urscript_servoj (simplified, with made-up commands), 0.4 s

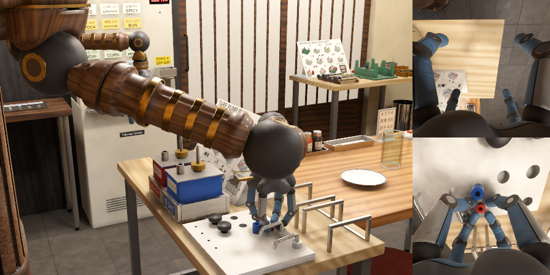R joints 45 72 -103 105 69 -82 28, 631 -163 19, 1 0 -100, 82 58 0, 30, tips 0 -25 179, 25 0 179, 0 25 179, -21 2 177. L joints 94 87 -93 115 86 -88 -24, 498 570 194, 1 -1 -100, -70 71 -1, 176, tips 0 98 179, 97 0 179, 0 -98 179, -98 0 179. Torso joints 323. Base. Camera -26 -1191 639, 39 87 -29, 91 -42 -2
right: servoj([0.7851, 1.2576, -1.8024, 1.8255, 1.1998, -1.4304, 0.4879])
right: rq_move(215)
right: set_thumb([0.000, -0.025, 0.179])
right: set_index([0.025, 0.000, 0.179])
right: set_middle([0.000, 0.025, 0.179])
right: set_ring([-0.021, 0.002, 0.177])
left: servoj([1.6320, 1.5163, -1.6274, 2.0143, 1.5057, -1.5294, -0.4114])
left: rq_move(25)
left: set_thumb([0.000, 0.098, 0.179])
left: set_index([0.097, 0.000, 0.179])
left: set_middle([0.000, -0.098, 0.179])
left: set_ring([-0.098, 0.000, 0.179])
set_torso([0.323])
set_base([0.000, 0.000, 0.0000])

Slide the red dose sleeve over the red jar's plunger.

right: servoj([0.7883, 1.2552, -1.8041, 1.8248, 1.2001, -1.4285, 0.4864])
right: rq_move(226)
right: set_thumb([0.000, -0.023, 0.178])
right: set_index([0.023, 0.000, 0.178])
right: set_middle([0.000, 0.023, 0.178])
right: set_ring([-0.023, 0.000, 0.178])
left: set_index([0.098, 0.000, 0.179])
left: set_middle([0.001, -0.098, 0.179])
left: set_ring([-0.098, 0.001, 0.179])
set_base([0.000, 0.000, -0.0005])
